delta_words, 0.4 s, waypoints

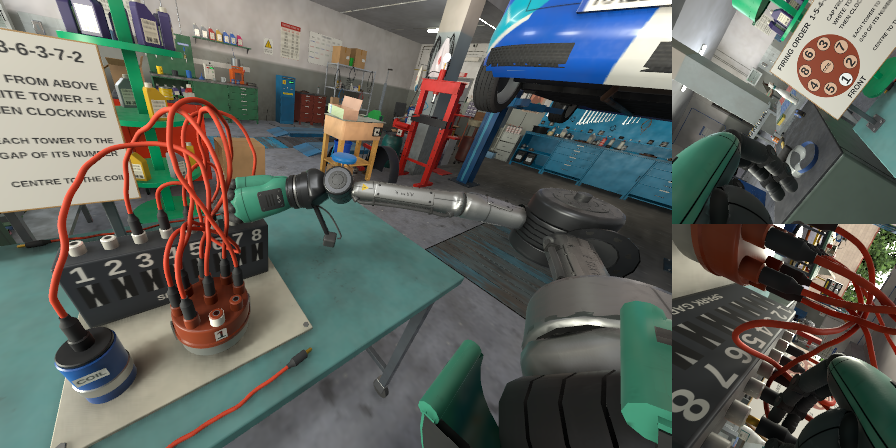R -174 232 405, -73 32 61, -63 5 -78, 10, tips 14 33 124, 23 59 125, 6 58 125, -10 43 56, -22 42 51. L -487 59 -171, -47 87 18, 43 40 -81, 24, tips 15 -27 124, 23 -66 125, 7 -67 125, -10 -41 66, -22 -39 60. Base. Head -41 22. Camera 1232, 8 52 85, 99 -15 0

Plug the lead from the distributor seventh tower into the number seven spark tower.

R down 4 tipaway 0 close 10t502525490i499491497m499489495r500500500l501499501 L right 0 tipaway 0 open 1t500500500i500501500m500499500r500500499l500500500 B500500500
